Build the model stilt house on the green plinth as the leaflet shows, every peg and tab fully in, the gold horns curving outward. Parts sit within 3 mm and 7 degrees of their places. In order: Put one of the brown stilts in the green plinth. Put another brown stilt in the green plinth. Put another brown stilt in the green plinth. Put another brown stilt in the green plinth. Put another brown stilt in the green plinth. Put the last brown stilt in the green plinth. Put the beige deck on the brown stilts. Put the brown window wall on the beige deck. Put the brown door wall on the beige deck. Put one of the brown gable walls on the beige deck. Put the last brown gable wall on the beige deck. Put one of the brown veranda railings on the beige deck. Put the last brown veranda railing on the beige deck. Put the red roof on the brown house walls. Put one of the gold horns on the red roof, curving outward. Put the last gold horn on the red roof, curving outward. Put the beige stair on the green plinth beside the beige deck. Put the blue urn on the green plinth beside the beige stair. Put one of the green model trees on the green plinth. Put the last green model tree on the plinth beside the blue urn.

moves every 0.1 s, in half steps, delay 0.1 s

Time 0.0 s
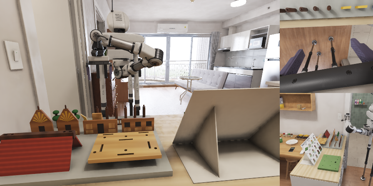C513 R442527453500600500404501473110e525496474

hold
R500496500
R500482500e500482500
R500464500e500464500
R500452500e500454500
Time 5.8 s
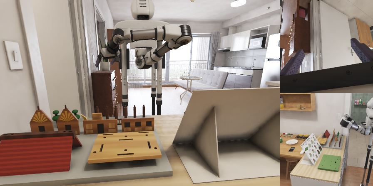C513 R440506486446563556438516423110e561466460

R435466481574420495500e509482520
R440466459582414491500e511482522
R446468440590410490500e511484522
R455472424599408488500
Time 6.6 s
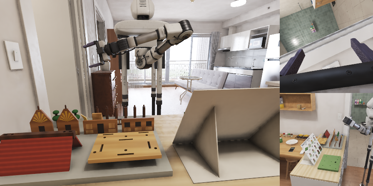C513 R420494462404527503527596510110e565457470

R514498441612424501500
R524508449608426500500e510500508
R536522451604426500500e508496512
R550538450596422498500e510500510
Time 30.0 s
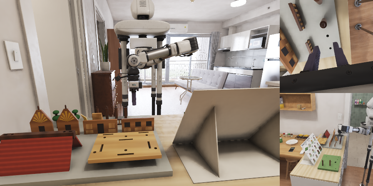C513 R486559436501600501491499600032e568480459

R464500499
hold
R500500500
hold
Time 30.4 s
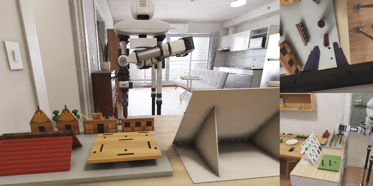C513 R479560435501600501491499600032e564480456

hold
hold
R502520500
R502544500
R500560500
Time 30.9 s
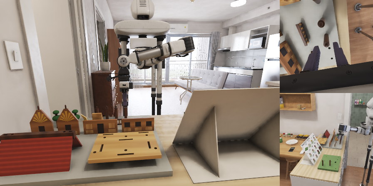C513 R479561435501600501491499600032e564481456

R500564498e494526488
R500552500e494522490
R500534500
R500516500
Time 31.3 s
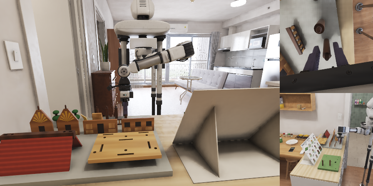C513 R479574435501600501492499600032e563488453

R500506500
hold
R500500500500500500468
hold
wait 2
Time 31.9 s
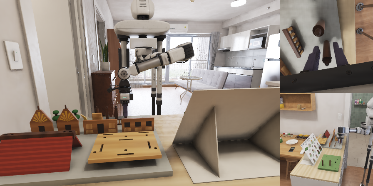C513 R479575435501600501491499600032e563489453

hold
hold
hold
hold
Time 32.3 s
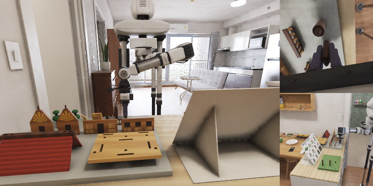C513 R479575435501600501491499600015e563489453

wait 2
R500482500
R504466500
R522460497
R546466492
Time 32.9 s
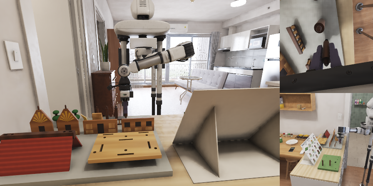C513 R480571435500600501492499600015e564487454

R581478487e559478562
R609492482e571484581
R625498481e572492591
R629498479e566498593
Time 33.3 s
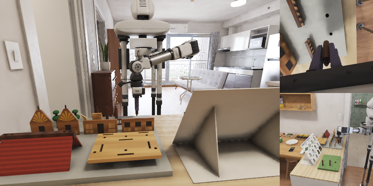C513 R498567432500600501491499600015e575483466

R629498479e556498590
R629498479e543494584
R629498479e535498577
R627498477e529502569
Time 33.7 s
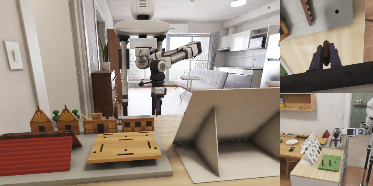C513 R526567428500600501491499600015e587483485

R627498477e524506561
R629498479e518506553
R629498479e514506545
R627498479e512510539
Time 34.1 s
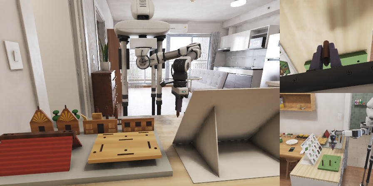C513 R553566423500600501491499600015e593484499

R627498479e509510528
R627498479e507514520
R627498479498500498500e506516510
R627498479e504518502
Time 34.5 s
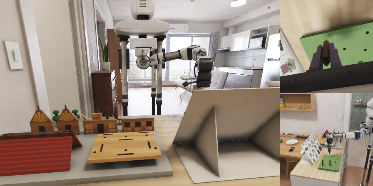C513 R583566418500600501492499600015e595488505

R625498479e500516490
R617500481500500500500e499520482
R587512486e497518480
R554524490
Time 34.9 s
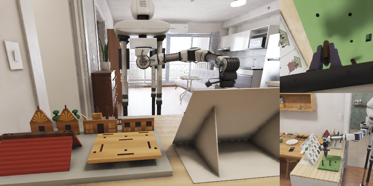C513 R605566414499600501491499600015e595491503

R524520493
hold
hold
R500500500
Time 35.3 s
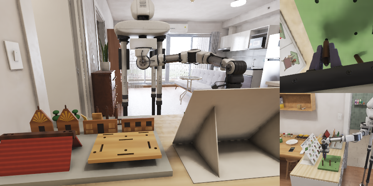C513 R610569413500600501492499600015e595493501

hold
R500506500
R500510500
R500510500
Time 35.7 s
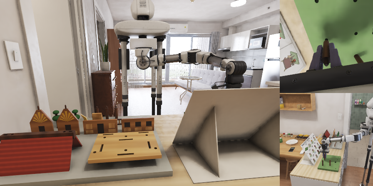C513 R610570413500600501492499600015e595494501

R500510500
R500510500
R500512500
R500512500
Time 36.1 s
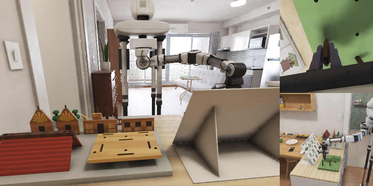C513 R610572413500600501492499600015e595495500

R500510500
R500510500
R500512500
hold
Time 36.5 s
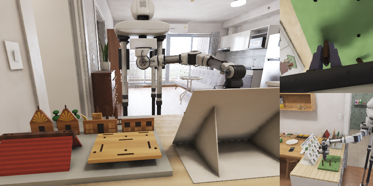C513 R610574413500600501492499600015e595496500

hold
hold
hold
R500502500500500500517
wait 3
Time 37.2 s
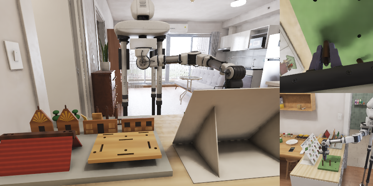C513 R610575413500600501492499600030e595497500

hold
hold
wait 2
R500476500
R496450500
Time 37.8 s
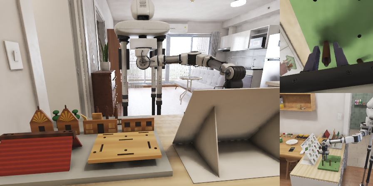C513 R610575413500600501492499600032e595497500

R482428503e498454512
R462426506e497448516
R425450511e499460522
R391484516e499472520
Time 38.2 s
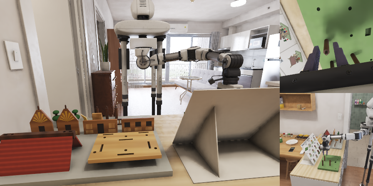C513 R602560415500600500491500600032e595487504

R373500517e498478512
R373500517e496480502
R373500517e496482498
R371502517e494484488
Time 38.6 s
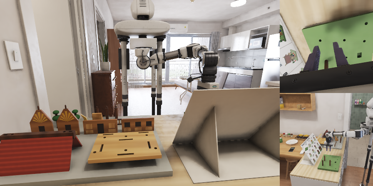C513 R575560418501600500491500600032e594483505

R371502517e491486476
R371502517e487486465
R371500517e486488459
R371500517500500500500e482490449
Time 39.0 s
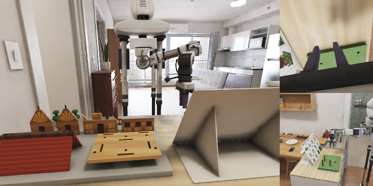C513 R548560422501600500491500600032e592479498

R373500519e478490443
R373502519e473490435
R373502519e465494427
R373500517e457496420
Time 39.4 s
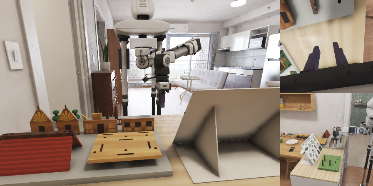C513 R525560426501600500491500600032e588478489

R373500517e449496416
R371500519e441496414
R371500519e434498413
R373500517e424502413
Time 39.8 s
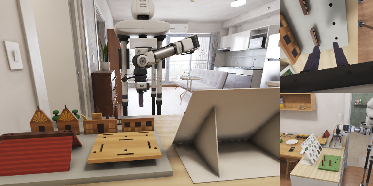C513 R498560430501600500491500600032e577476471

R377500517e417502419
R385500517e415502428
R407500514e428504445
R434500509e448506462
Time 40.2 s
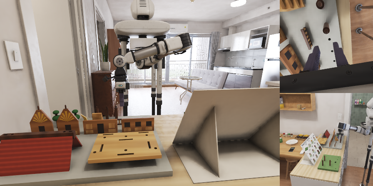C513 R471560434501600500491500600032e555477451

R466500505e471504481
Re492500496
hold
hold
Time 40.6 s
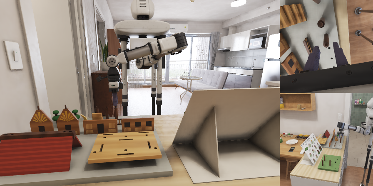C513 R466560434501600500491500600032e552477448

R500522500
R500546500502500502500
R500560498
R502560498e496528490
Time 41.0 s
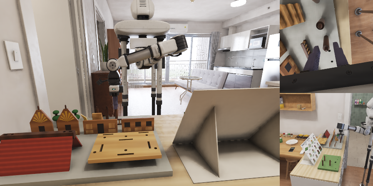C513 R466566434500600501491499600032e552480447

R500548500
R500532500
R500516500
hold
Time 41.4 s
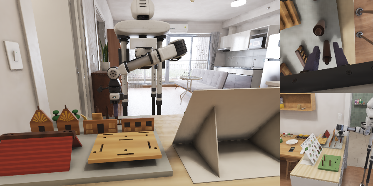C513 R466575434500600501491499600032e551485445

hold
R500500500500500500468
R500500500
hold
hold
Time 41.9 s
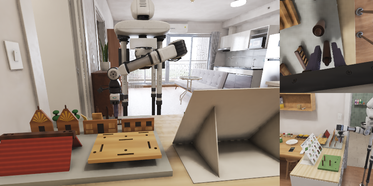C513 R466576434500600501491499600019e551486445

hold
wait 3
R500482500
R504466500
R520462501
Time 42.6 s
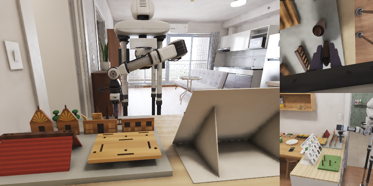C513 R466574434500600501491499600015e551485446

R544466500e539472532
R578478499e568474553
R608490500e585482572
R624498501e593490586
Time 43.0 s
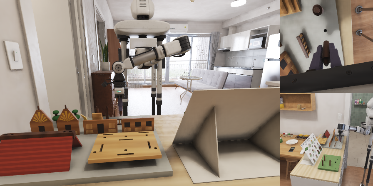C513 R475567434500600501491499600015e559480452

R626500501e586490594
R626500501e578490599
R626498501e568492601
R626498501e558494600
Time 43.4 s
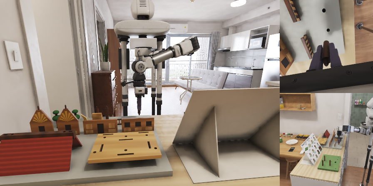C513 R505567434499600501491499600015e582478478

R626498499e550496600
R628498499e540496598
R628498499498500498500e530498591
R626498501e525500585
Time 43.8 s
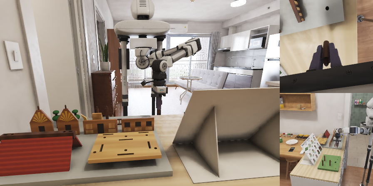C513 R529566434499600501491499600015e589477494

R626498501e519504577
R626498501e513506567
R626498501e510508556
R626498499e508510548
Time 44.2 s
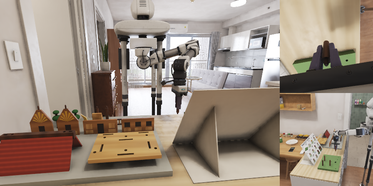C513 R555566434500600501491499600015e594478511

R626498501e506514540
R624498501e505514530
R624498501e505516522
R622498501e504514510
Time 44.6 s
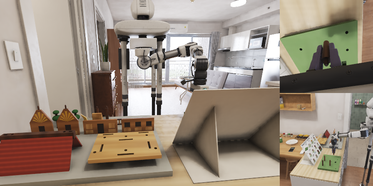C513 R582566434499600501491499600015e595481520

R614500501e504516504
R584512499e504520498
R552524500
R524520499
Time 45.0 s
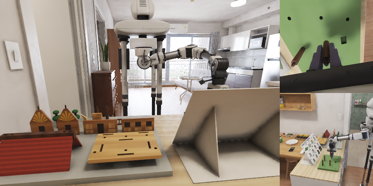C513 R605566434499600501491499600015e596485521

hold
hold
hold
R500502500
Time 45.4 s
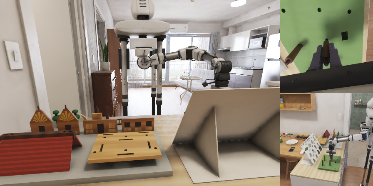C513 R608569434500600500492500600015e597487521

R502508500
R502510502
R500510500
R500510500
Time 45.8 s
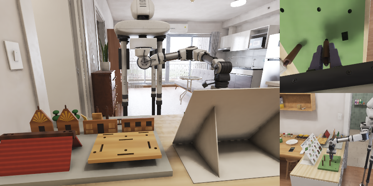C513 R608570434500600501491499600015e597487521

R500510500
R500512500
R498512500
R498512500
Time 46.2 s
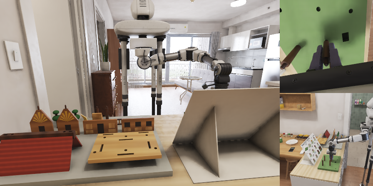C513 R608572434500600500491500600015e597489521

R500510500
R502510500
hold
R500502500
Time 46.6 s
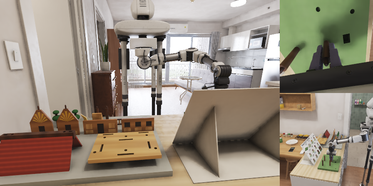C513 R608575434500600500491500600015e597490520

hold
hold
R500502500500500500517
hold
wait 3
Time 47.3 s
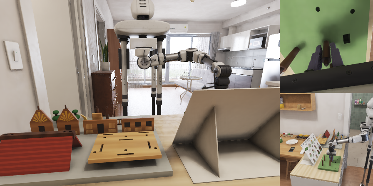C513 R608575434500600500491500600032e597490520

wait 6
R500500502
hold
hold
R500476500e498484500
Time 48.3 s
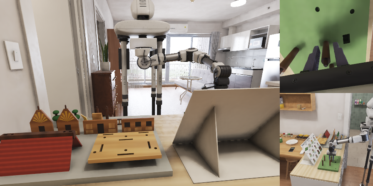C513 R608575435500600500491500600032e597490521

R498452500e496472504
R486430499e492456508
R464426499e490452510
R426448499e492462506
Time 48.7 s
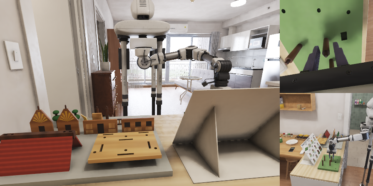C513 R607566435500600500491500600032e596485521

R394482500e494474500
R378500497e494480490
R374502497e493480478
R374500499e493482474
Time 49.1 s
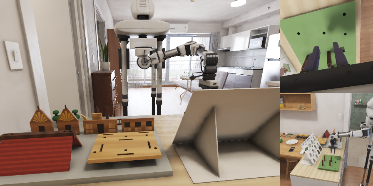C513 R584560434500600500491500600032e594477520

R374500499
R374502499e504520462
R374502499
R374502499
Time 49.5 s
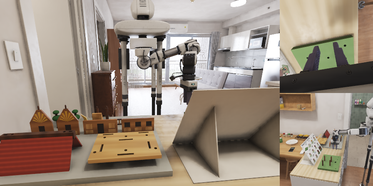C513 R557560434501600500491500600032e594478512

R374500499e485492427
R374500497e477490417
R376500497e472492411
R376500499e466498407
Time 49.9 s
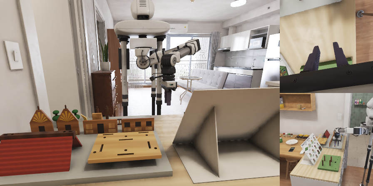C513 R534560434501600500491500600032e591477500

R374500499e456498400
R374500499e446498398
R374500499e436500397
R374500499e428502399
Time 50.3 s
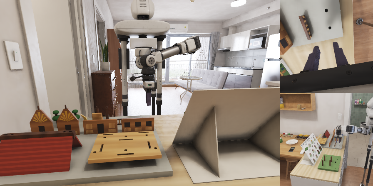C513 R504560434501600500491500600032e578476473

R374500499e418504403
R374500499e410504408
R376500499e403506416
R380500499e401508426
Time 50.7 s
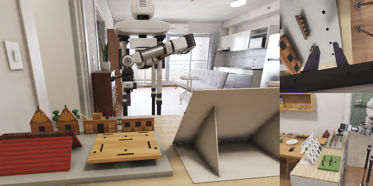C513 R481560434501600500491500600032e564476458

R388500499e404508438
R410500498e420508455
R436498499e443506472
R468500501e471504487
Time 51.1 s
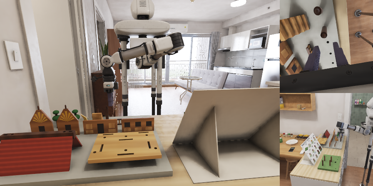C513 R458560434501600501491500600032e544478444

R490500500e492498498
R500500498
hold
R500502500
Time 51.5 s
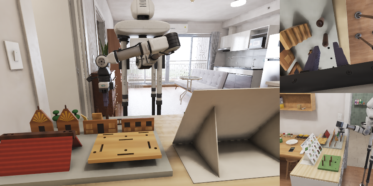C513 R454560434501600500491500600032e540478443

R500522498502500500500
R500542496
R498558496
R498562498
